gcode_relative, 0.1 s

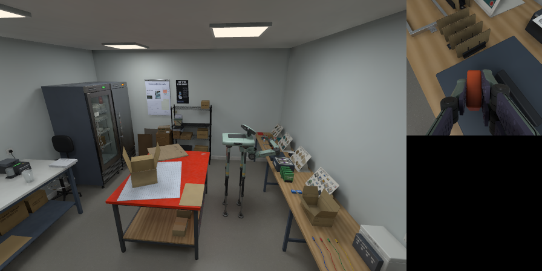R 667 466 978, 39 54 -74, 81 -58 1, 17. Base. Camera -295 -2616 2255, -8 94 -33, 100 8 0

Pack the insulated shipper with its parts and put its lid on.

G91 G1 X3.7 Y-24.4 Z3.4 A-0.1 B0.1 C-3.9 S8.4
